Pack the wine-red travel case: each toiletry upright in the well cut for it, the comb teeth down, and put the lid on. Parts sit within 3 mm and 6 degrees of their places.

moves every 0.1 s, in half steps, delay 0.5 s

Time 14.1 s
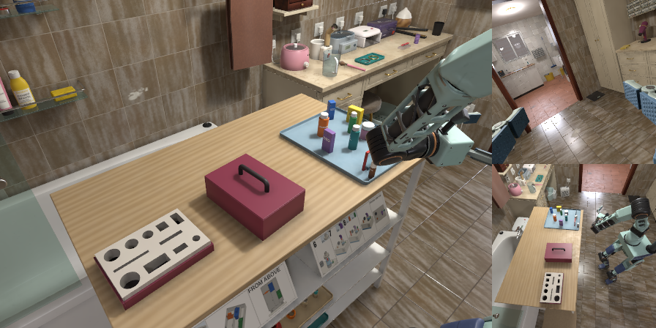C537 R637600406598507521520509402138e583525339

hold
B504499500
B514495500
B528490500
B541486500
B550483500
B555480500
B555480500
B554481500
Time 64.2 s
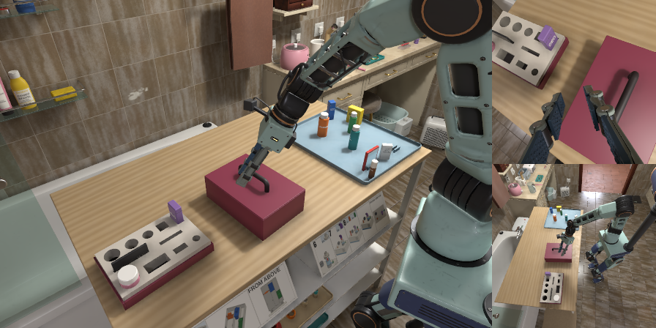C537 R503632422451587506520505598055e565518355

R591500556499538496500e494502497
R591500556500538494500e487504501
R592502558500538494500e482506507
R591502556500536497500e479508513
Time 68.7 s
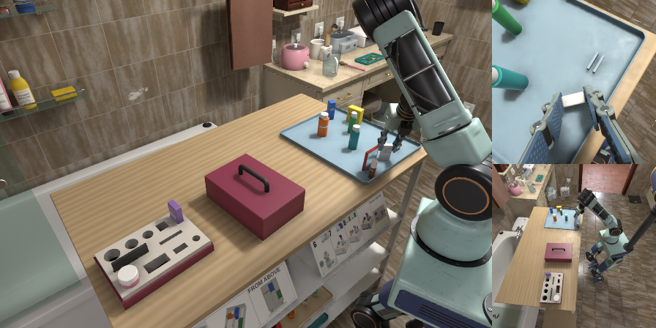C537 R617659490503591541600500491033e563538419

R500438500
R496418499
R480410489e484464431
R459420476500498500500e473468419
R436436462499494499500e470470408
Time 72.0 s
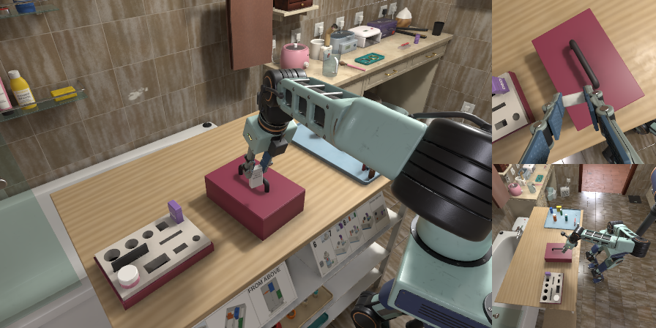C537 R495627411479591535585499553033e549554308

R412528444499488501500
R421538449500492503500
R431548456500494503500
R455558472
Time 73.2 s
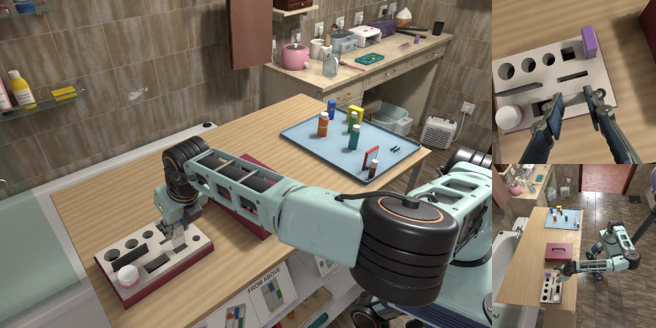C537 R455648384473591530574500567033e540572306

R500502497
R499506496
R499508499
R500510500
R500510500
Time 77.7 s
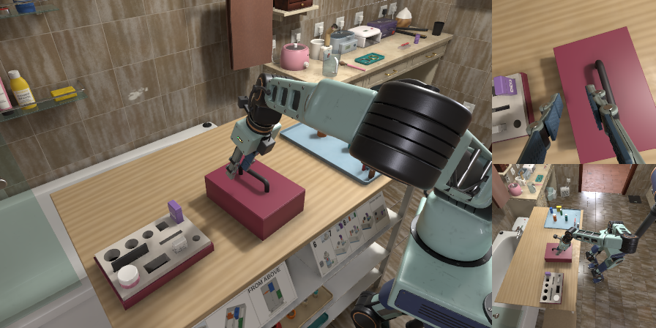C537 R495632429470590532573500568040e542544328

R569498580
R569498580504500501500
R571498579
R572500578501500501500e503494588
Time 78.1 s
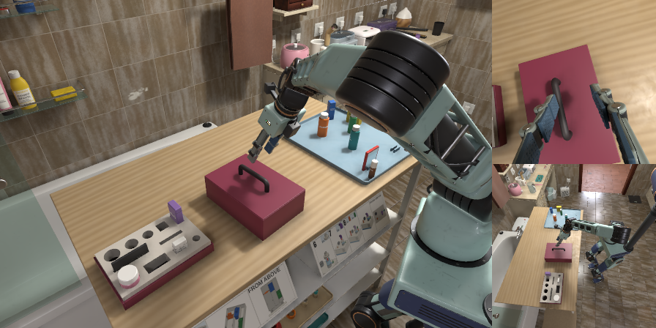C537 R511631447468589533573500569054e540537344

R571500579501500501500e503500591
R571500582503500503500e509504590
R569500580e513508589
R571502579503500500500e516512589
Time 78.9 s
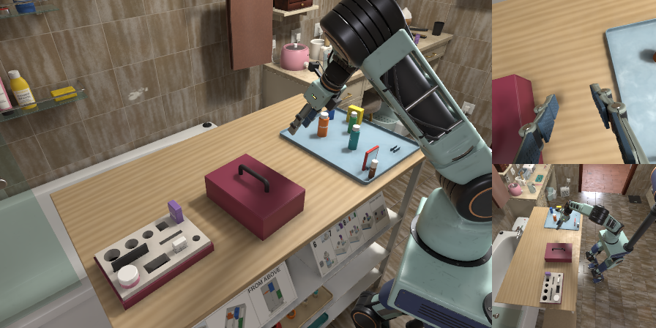C537 R545631484466587535572501569054e543534384

R572504580503500503500
R571504579
R572506580504500501500
R569508580504500501500e548542576
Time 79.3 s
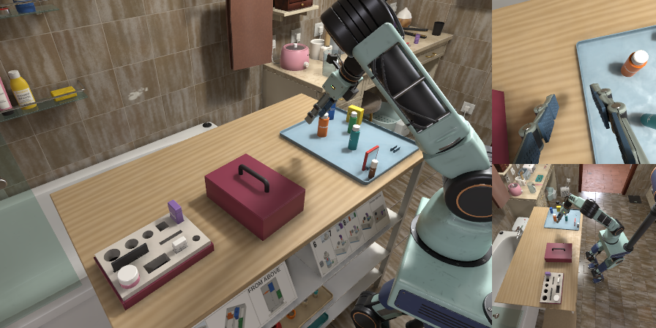C537 R558632499465586536572500570054e547538404

R571508582e552548575
R571510579503500503500e561548569
R571512579504500504500
R569518578
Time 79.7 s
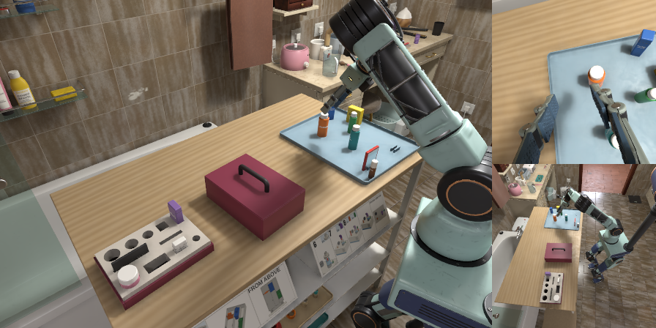C537 R576633519463586537571500570054e557545422

R568522576504502501500
R560526568
R548530556
R530528538
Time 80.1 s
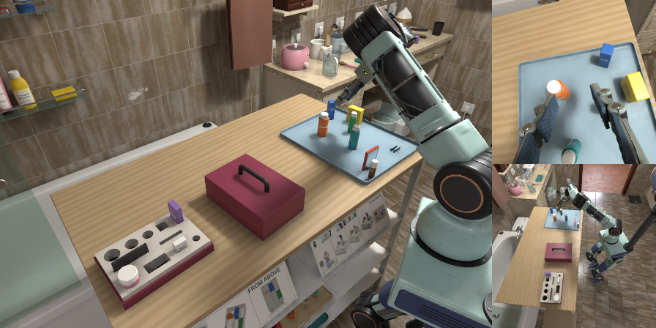C537 R590635534462585537571501571054e571557439

R514524520
R503516508
hold
hold
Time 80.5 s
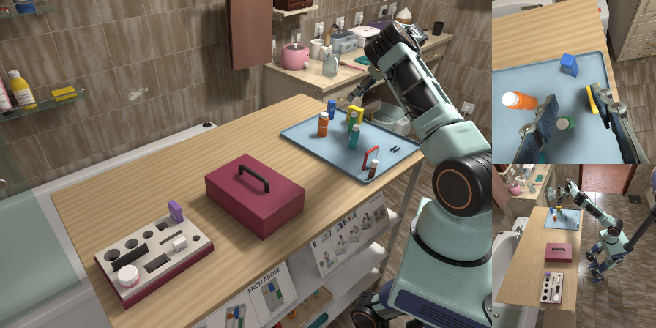C537 R604640549462584537571501571054e587569449

hold
hold
R500516497
R499534496
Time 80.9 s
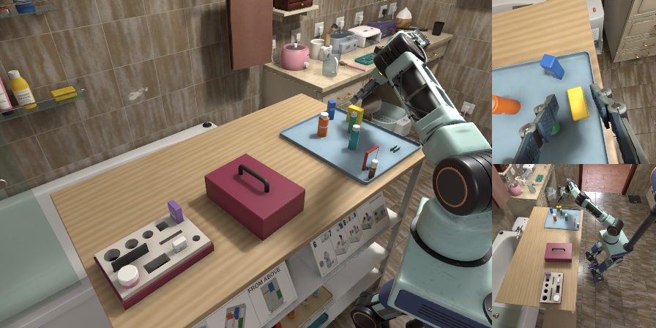C537 R607645553461584538571500571054e590573451

R499548496
R499552499
R500544500
R500526500
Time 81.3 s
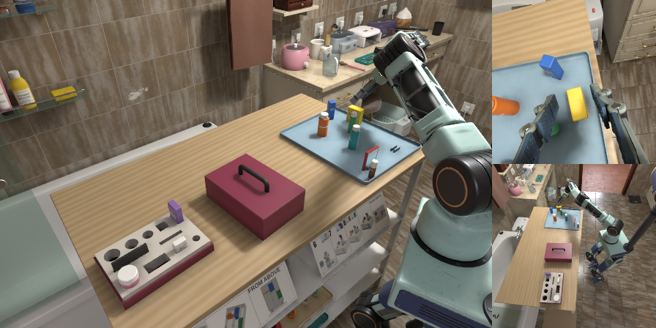C537 R607645553462584539571500570054e590573451

R501516499
R501516499
R500510500
hold
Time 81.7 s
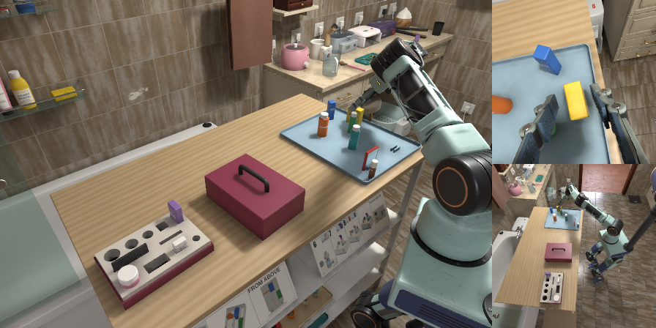C537 R607655552462584539571500570054e590577452

hold
R500500500500500500465
hold
hold
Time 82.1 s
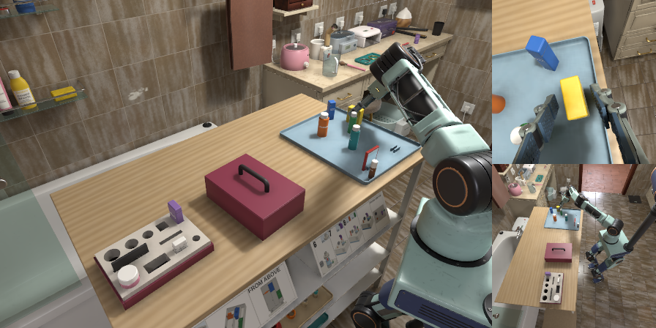C537 R607659552462584539571500570054e590579452

hold
hold
hold
hold
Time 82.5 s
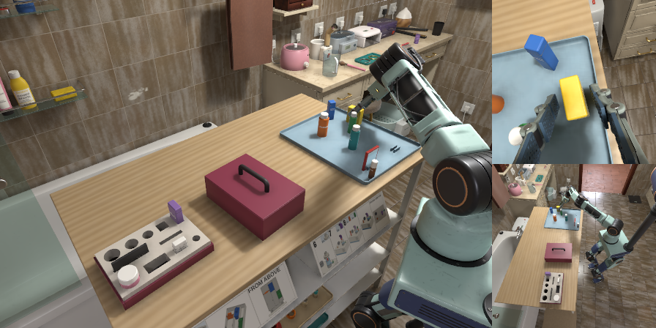C537 R607659552462584539571500570036e590579452

hold
R499486501
R499466501
R500434500
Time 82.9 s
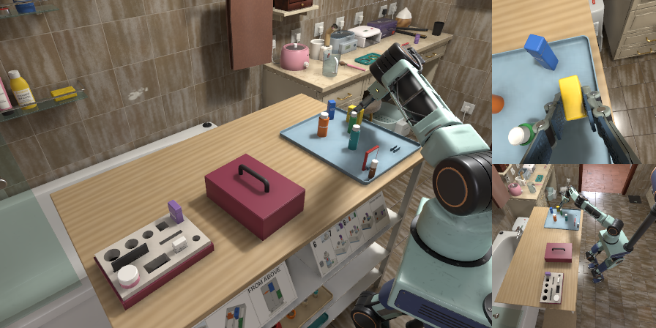C537 R607659552462584539571500570027e590579452

R501414499
R494408494
R484416487
R463436463500496500500e455450472
R443452438500494500500e429442458
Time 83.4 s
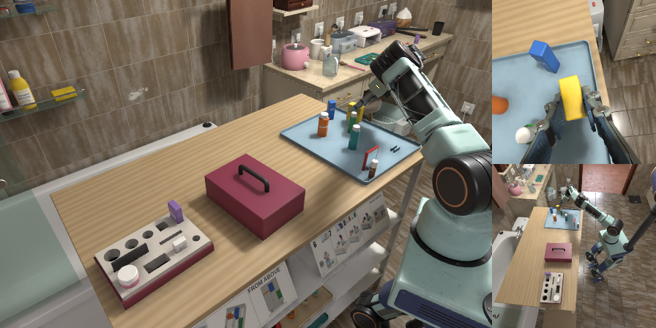C537 R607652553462584539571500570027e589575451

R428468422500490500500
R425476420497486500500
R426484421497482500500
R426488421497480500500
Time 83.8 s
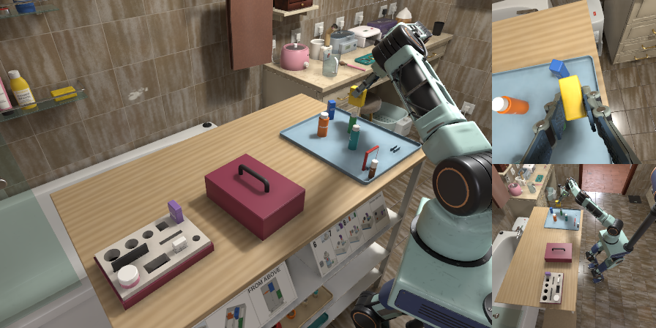C537 R603634549461584539571500571027e585564447

R423490415499478499500
R423490415499476499500e456464445
R422492417497474500500
R423494418497474500500
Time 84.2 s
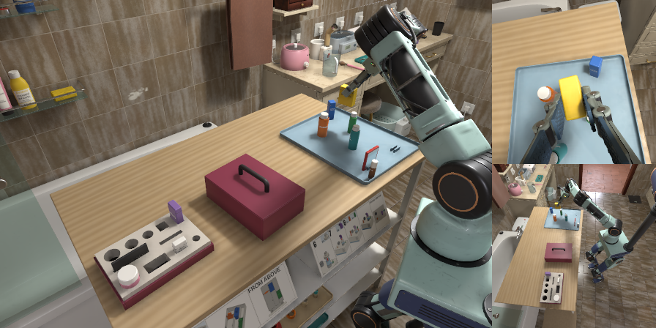C537 R588628532458583536564499577027e570552435

R425496417497476500500
R425496420499476501500e473472442
R423498418500476500500e474474441
R426496421499476499500e480474441
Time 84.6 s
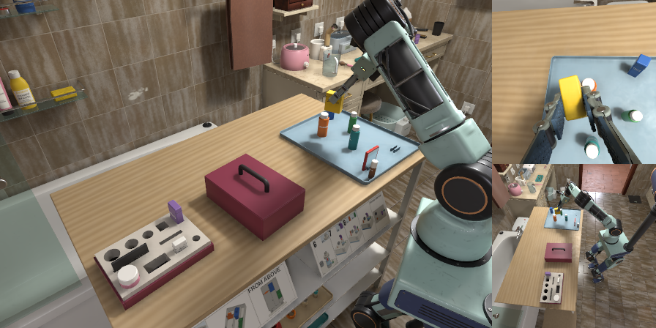C537 R569626512452584527548499588027e561543422

R425496417499474499500e486474441
R426498418497476500500e490478442
R426498418499476501500e491478441
R426498418500476500500e494480443
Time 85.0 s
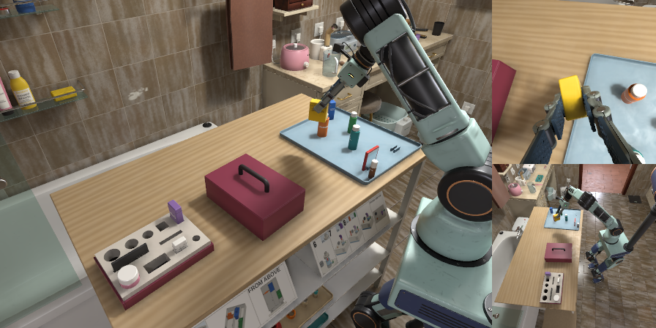C537 R555626497449584520535499594027e555536409

R425498420500476500500e496482445
R425500420499476501500e498484448
R428500420499478501500e501486451
R426500418497478500500e500488452
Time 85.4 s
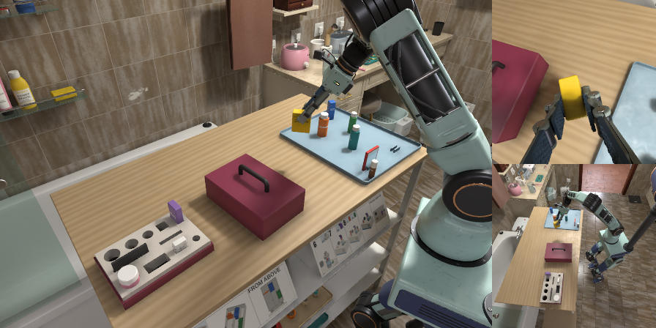C537 R538625479446584510517500598027e552530395

R426500418499476499500e500490455
R428500420500476500500e500492458
R426500418499476501500e499496459
R426500418499476501500e499498462
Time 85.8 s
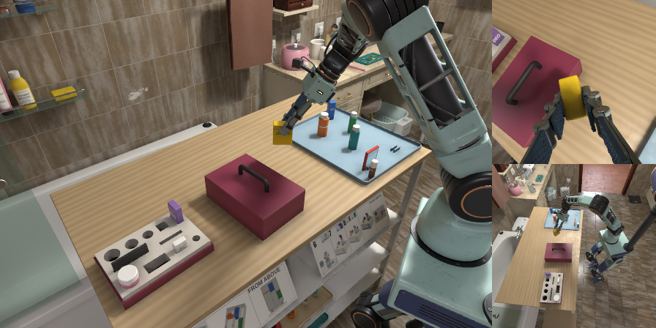C537 R522625461445584501500499600027e552526383

R428502420499478501500e497500466
R429504421499478501500e493502467
R426504418500476500500e489506469
R425506420500476500500e486510472
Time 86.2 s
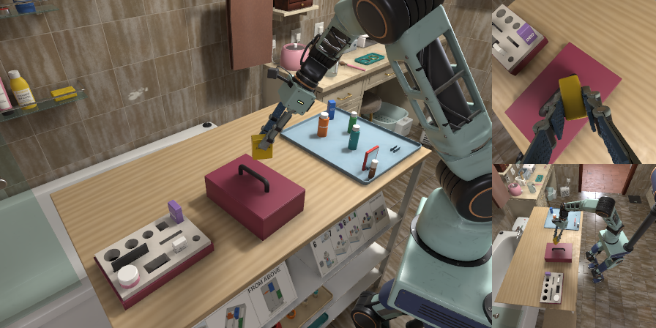C537 R505625443447584490482500598027e552525373

R428506422500478503500e484512473
R429508421500478503500e482514476
R429508418499478501500e479518476
R428510420500478500500e475522477
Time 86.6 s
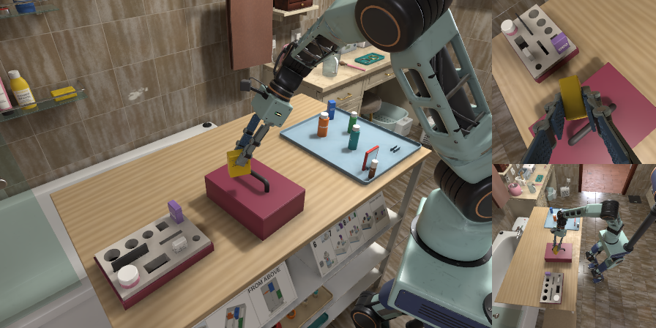C537 R489626425450584481465500594027e550525365

R428514420500478500500e472526477
R428516420499480501500e470530479
R428518420499482501500
R428524422499486501500
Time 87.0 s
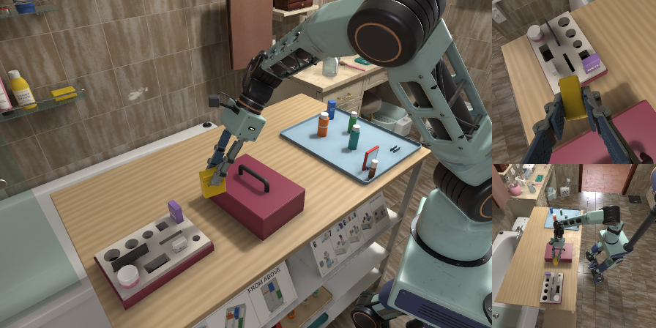C537 R471628406454584472448500585027e546529360

R432534427500490503500
R440544435500494503500
R462554456
R483558480e475534492
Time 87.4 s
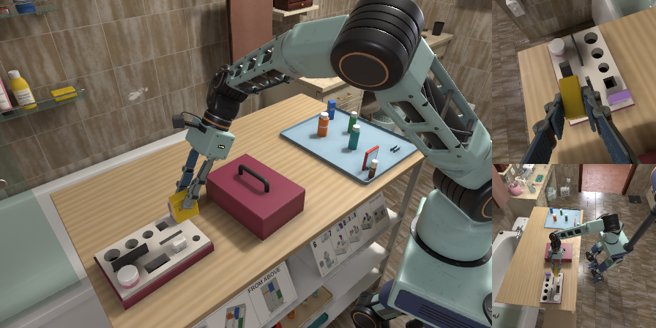C537 R457631390459584466437501578027e539536355

R494544497
R500528500500500500500
R501512501
hold
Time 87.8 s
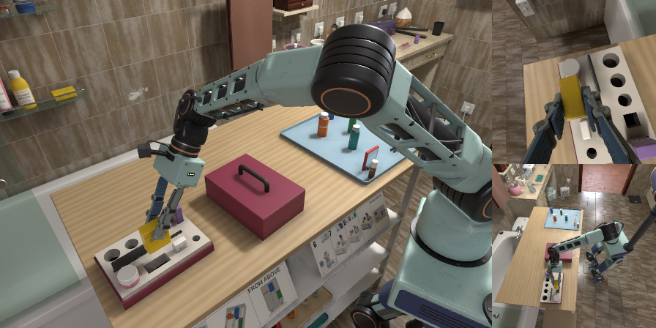C537 R444641376461584463432500574027e533544351

hold
hold
hold
R501502501
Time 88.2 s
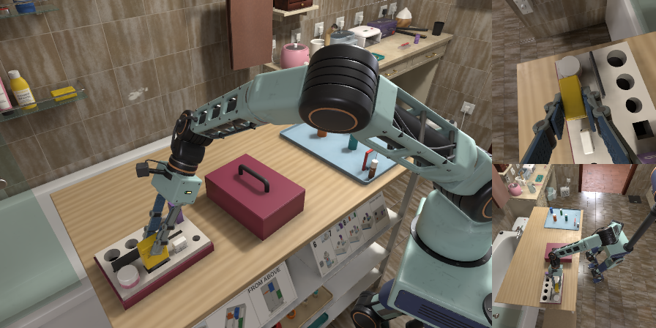C537 R444648376460584463432500574027e530547351

R500506503500502500500
R500510503
R501510501
R501510501
R500510500
R500512500
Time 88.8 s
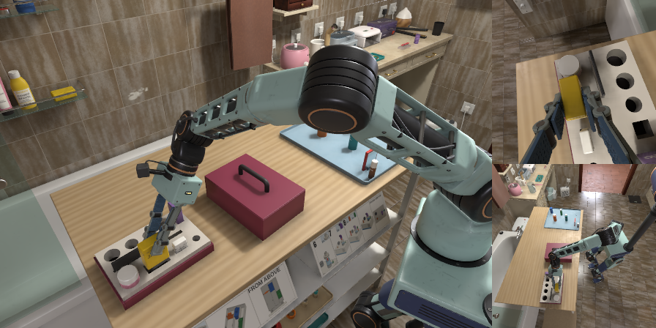C537 R444648376460584463433500574027e530548351

R501514499
R500500500
hold
hold
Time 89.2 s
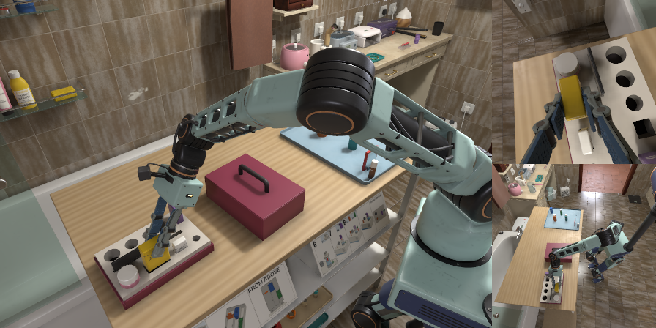C537 R444650376460584463433500574027e529549351

hold
hold
hold
hold
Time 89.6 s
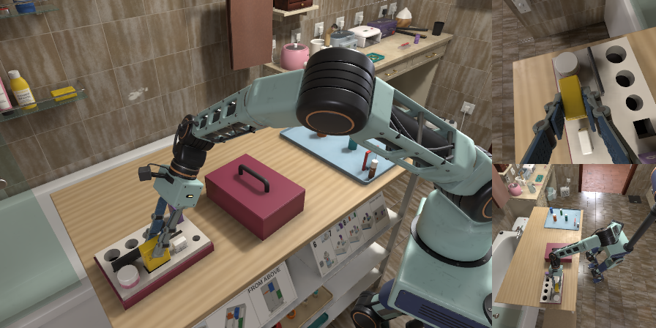C537 R444650376460584463433500574027e529548351

R500502500
R500506500
R500508500
hold
R500510500501500499500
hold
R500508500
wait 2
R499508501
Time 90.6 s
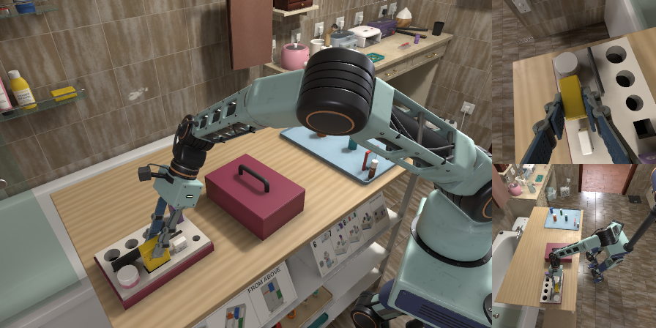C537 R444651376460584464433500574027e529549351

hold
R500508503
R501508504
hold
R503508503
R504508501
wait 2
R501508499
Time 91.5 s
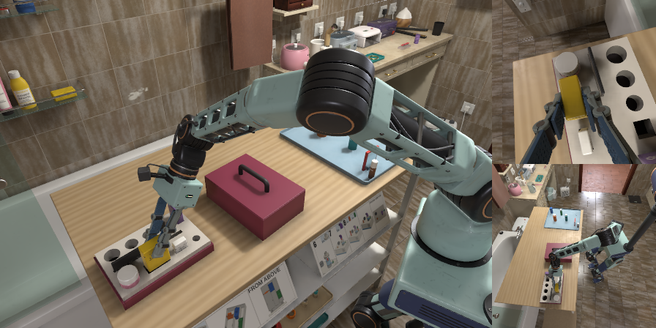C537 R444651376460584464433500574027e529549351

R500508497
hold
R497508497
R496508496
R496508499
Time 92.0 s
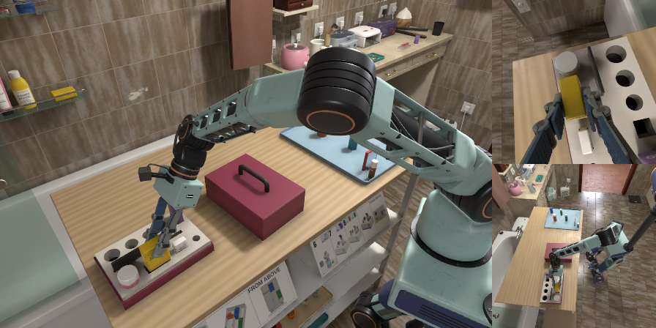C537 R444651376460584464433500574027e529548351

R494508500
hold
R500506500
hold
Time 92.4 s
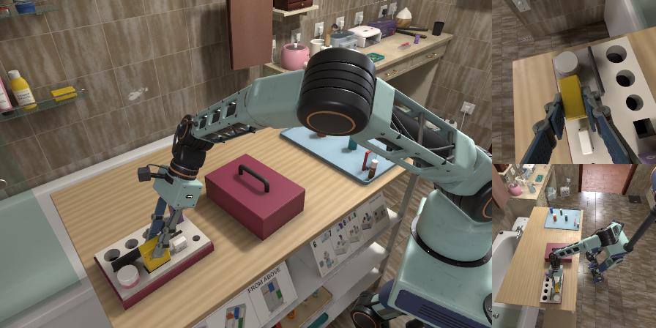C537 R444651376460585464433500574027e529549351

hold
hold
R500508500
R500510500
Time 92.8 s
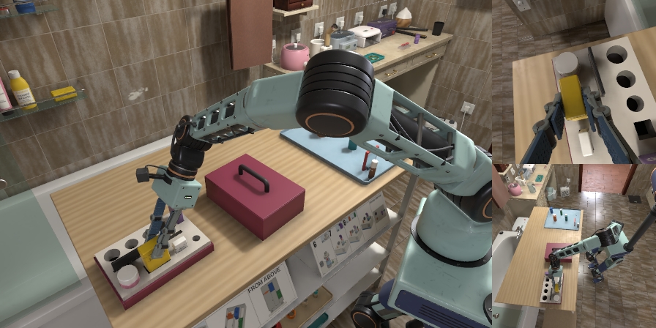C537 R443651376460585464433500574027e529549351

R500510500500500500500
hold
R501510501
hold
R500508500
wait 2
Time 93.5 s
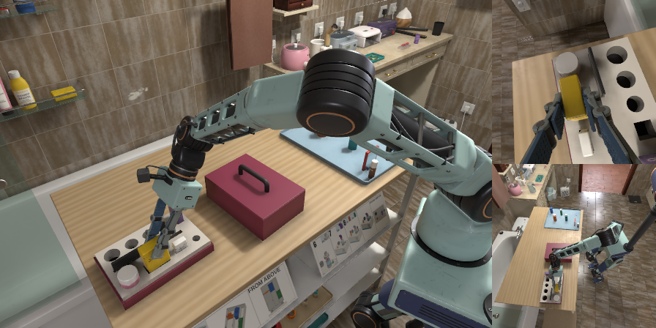C537 R443651376460584464433499574027e529549351

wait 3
R500508503
hold
R501508504
R503508506
hold
R504508504
R506508503
R504508501
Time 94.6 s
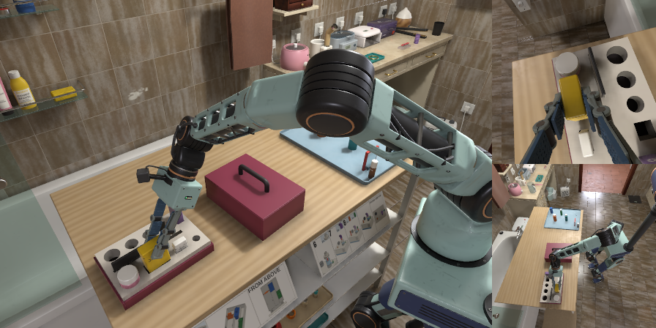C537 R443651376460584464433500574027e529549351

R501508499
R500508497
R499508496
R497508494
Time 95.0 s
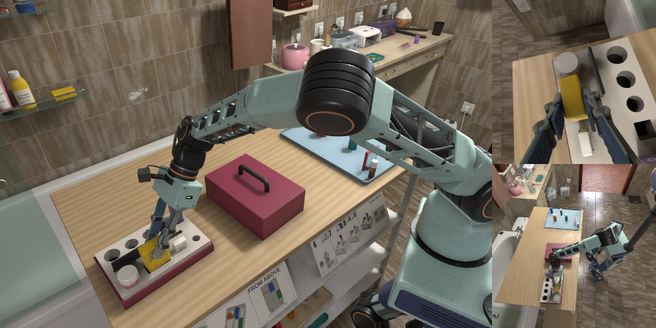C537 R444651376460584464433499574027e529548351

R496508493
R497506497
R501506501
hold
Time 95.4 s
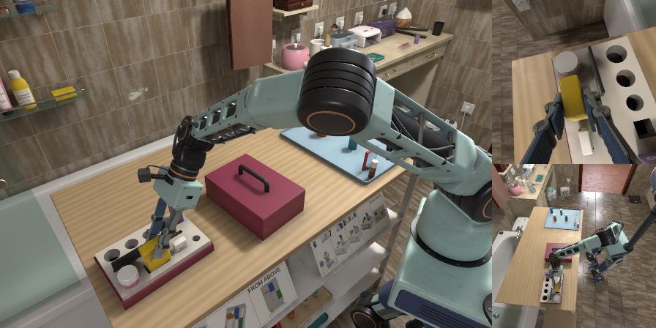C537 R444651376460585465433499574027e529548351

R501508501
R501510501
R501510501501502499500
hold
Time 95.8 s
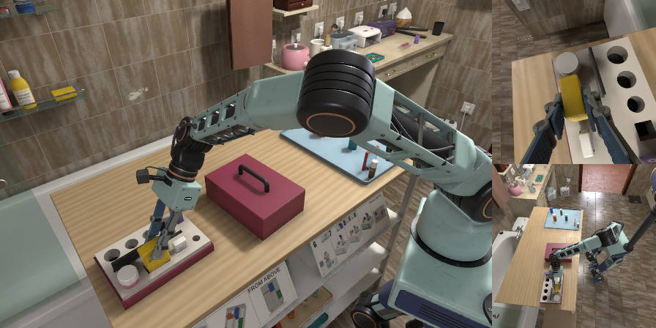C537 R443651376460584464433499574027e529549350

R501508501
R501510501
hold
R499508504
hold
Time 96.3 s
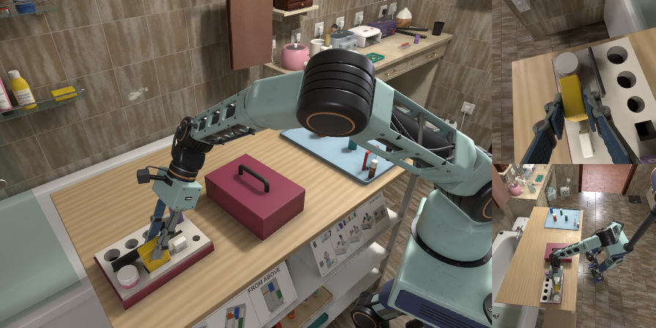C537 R443651376460585465433499575027e529549350

R499508507
R500508508
R500508511
R500508511
R500508514
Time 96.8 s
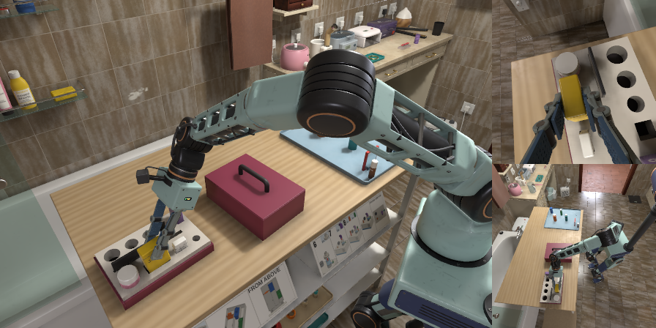C537 R443651376460585465433500575027e529549350

R503508514
R503508514
R504508516
hold
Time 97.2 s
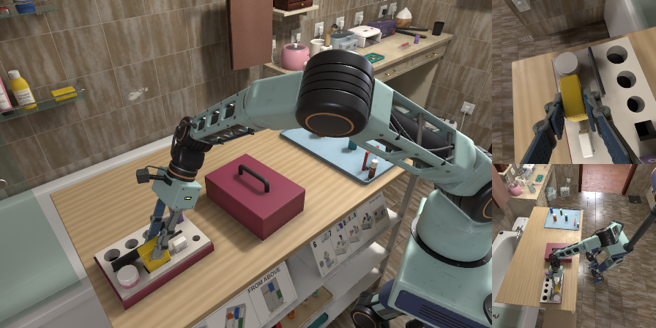C537 R443651376460584464433500574027e528549351

R504506513
R504508510
R501508507
R500508503
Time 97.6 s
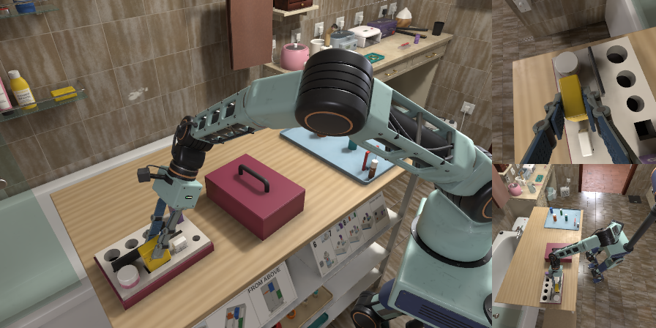C537 R444651376460584463433500574027e528549352

R499506501
R499508499
R499508496
R497506494
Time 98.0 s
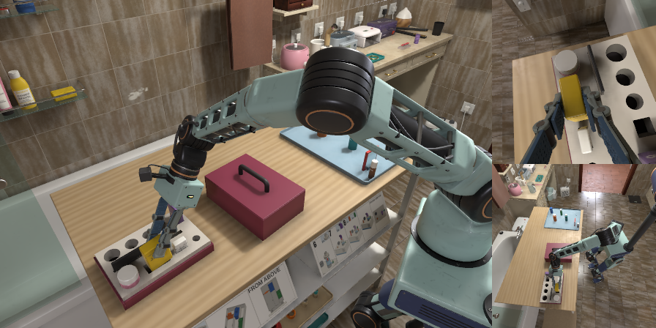C537 R444651377460584464433500574027e529548352

R496506493
R496508490
hold
R499508499
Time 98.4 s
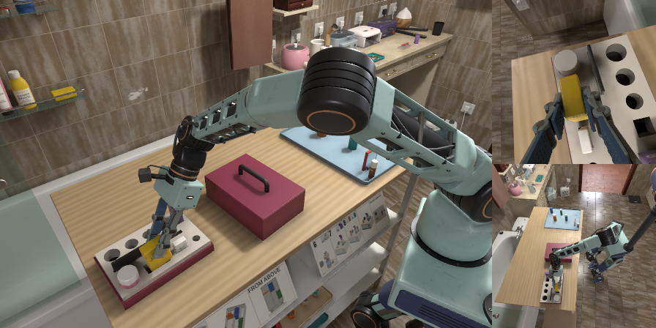C537 R444651376460585465433499575027e529548351

hold
hold
hold
hold
